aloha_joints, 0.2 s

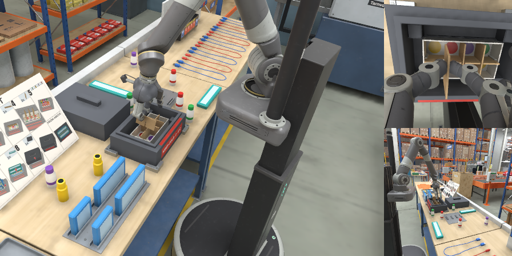R joints -45 23 -2 127 -22 31 125, 402 276 154, 14 -5 -99, 23 -97 8, 0, tips 0 -12 175, 30 95 176, 0 9 178, -30 96 176. Torso joints 904. Base. Camera -308 1117 965, 39 -69 -61, -81 -57 12
[-0.793, 0.409, -0.039, 2.213, -0.390, 0.540, 2.179, 0.00, 0.000, -0.012, 0.175, 0.030, 0.095, 0.176, 0.000, 0.009, 0.178, -0.030, 0.096, 0.176, 0.904, 0.000, 0.000, 0.000]

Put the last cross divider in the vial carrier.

[-0.798, 0.422, -0.039, 2.214, -0.398, 0.523, 2.212, 0.00, 0.000, -0.003, 0.171, 0.030, 0.094, 0.176, 0.000, -0.005, 0.172, -0.030, 0.095, 0.176, 0.905, 0.000, 0.000, 0.000]
